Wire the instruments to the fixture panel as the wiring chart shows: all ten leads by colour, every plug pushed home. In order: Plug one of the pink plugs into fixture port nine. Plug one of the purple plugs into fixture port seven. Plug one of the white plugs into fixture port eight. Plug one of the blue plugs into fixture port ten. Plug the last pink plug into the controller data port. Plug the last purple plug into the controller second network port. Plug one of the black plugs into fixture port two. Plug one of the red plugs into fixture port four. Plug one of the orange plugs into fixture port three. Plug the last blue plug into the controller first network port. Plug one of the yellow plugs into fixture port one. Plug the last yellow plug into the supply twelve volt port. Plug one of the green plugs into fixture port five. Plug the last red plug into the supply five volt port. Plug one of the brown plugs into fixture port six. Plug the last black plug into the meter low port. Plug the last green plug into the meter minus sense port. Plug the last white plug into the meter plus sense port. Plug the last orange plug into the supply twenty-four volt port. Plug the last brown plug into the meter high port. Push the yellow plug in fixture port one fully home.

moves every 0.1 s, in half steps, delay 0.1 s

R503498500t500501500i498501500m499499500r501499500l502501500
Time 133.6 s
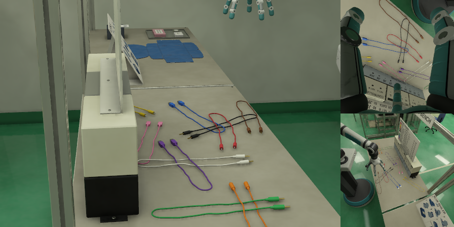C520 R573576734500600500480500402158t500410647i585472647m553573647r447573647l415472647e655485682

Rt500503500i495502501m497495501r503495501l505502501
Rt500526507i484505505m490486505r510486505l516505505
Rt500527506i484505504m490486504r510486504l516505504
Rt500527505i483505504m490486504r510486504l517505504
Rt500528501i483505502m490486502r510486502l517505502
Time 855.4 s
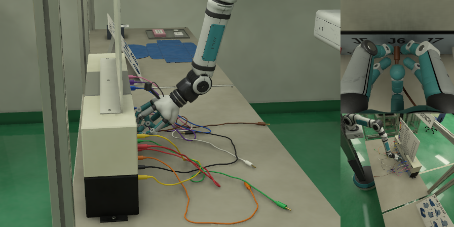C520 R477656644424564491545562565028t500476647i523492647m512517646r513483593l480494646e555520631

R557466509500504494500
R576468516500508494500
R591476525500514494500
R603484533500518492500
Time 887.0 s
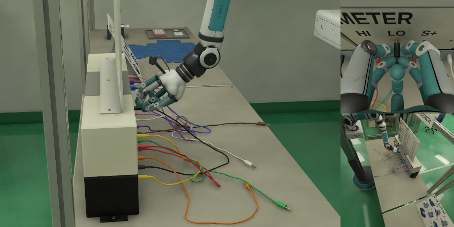C520 R480632630424564492545562565020t500476647i523492647m506507645r513483593l492496645e555495621

R489494498
R486492498500498500500
R486492498
R487492499
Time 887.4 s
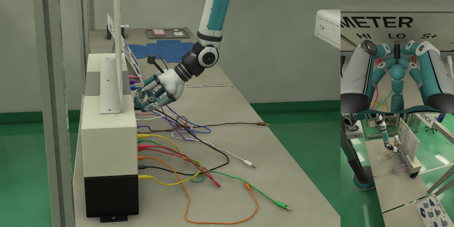C520 R479632630424565491545561565021t500476647i523492647m505508645r513483593l491498645e555495621

hold
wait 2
R487496499
R483496498
R480496498
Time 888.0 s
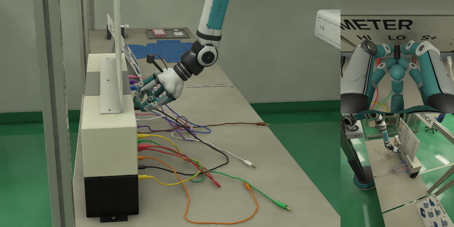C520 R479631630425565491545561565021t500476647i523492647m504509645r513483593l490499645e555494620

R480494498
hold
hold
R494498500l513501493
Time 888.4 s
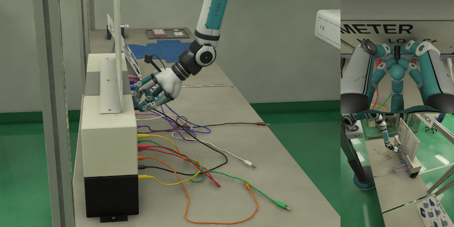C520 R477631629425565491545561565022t500476647i523492647m504510645r513483593l489500645e555494620

R497500500
R497500500
hold
R496498499
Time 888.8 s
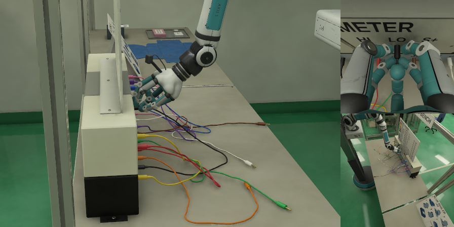C520 R478632629424565491545561565021t500476647i523492647m505508645r513483593l491498645e555495620

hold
Rm503505500l495498500
Rm504506501l493498501
Rm504506501
Rm504506500l493498500
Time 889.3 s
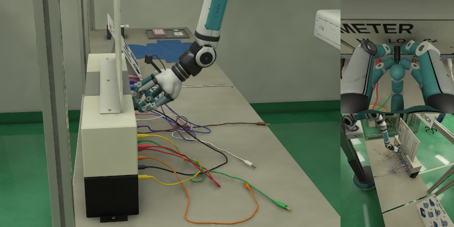C520 R477632629424565491545562565025t500476647i523492647m508513645r513483593l485496645e555495620

Rm505505500l493498500
Rm503503501
Rl498499502
Rm500500502
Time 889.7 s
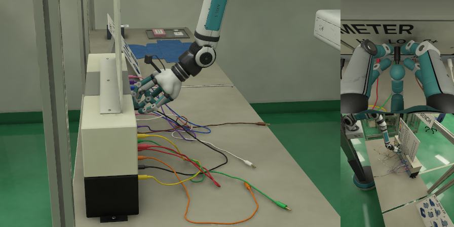C520 R477632629424564491544562565029t500476647i523492647m512518647r513483593l480494647e555495620

Rm500499501l501499501
hold
Rl501500500
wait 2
R507492501
R513486501
R523476502
R535468500501498499500
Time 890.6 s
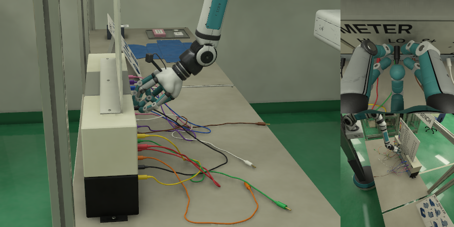C520 R478630630424564491544562565028t500476647i523492647m512517647r513483593l480494647e556492620

R548460490503490497500
R557460474501482496500
R559462454503468494500
R561468437505456494500
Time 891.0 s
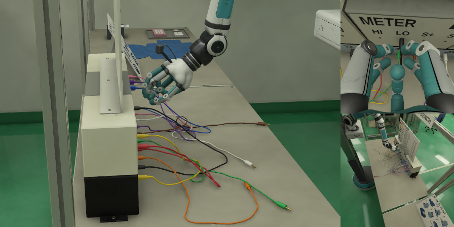C520 R489622626427566485539560570028t500476647i523492647m512517647r513483593l481494647e562482621

R564474423505446494500
R565480413504440496500
R568486413504438496500
R572494414503436494500
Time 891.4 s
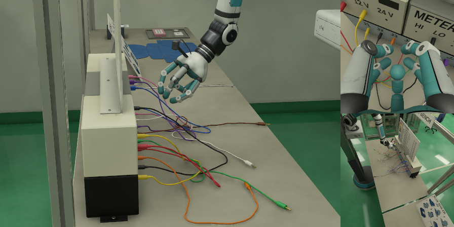C520 R501617611438570464515555582028t500476647i523492647m512517647r513483593l481494647e566476619

R575502417501436496500
R578512419500436497500
R582522423498436496500
R586532427498436496500
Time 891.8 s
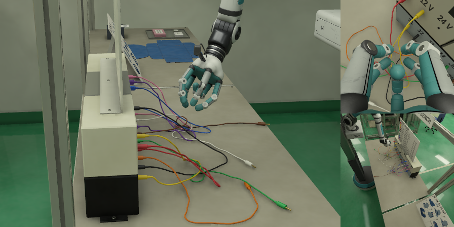C520 R520618590466572440473554580028t500476647i523492647m512517647r513483593l481494647e564475616

R587540433497438497500
R588550437496438496500
R590558441496438496500
R589564446494438497500
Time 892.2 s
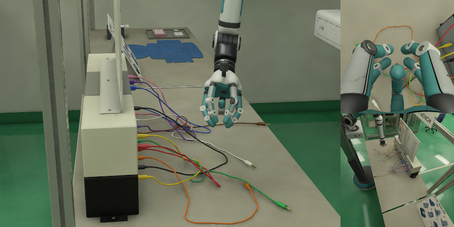C520 R537626578494572430445556562028t500476647i523492647m512517647r513483593l481494647e559482614

R589570451494440497500
R585574459493442496500
R574578465494450497500
R560580474494460497500
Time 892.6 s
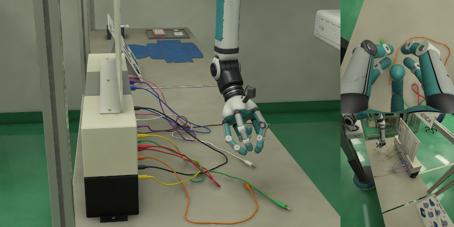C520 R557642567527568432425559529028t500476647i523492647m512517647r513483593l481494647e549498607

R540574483497474497500
R524564492499486499500
R513546498500494500500
R504528501
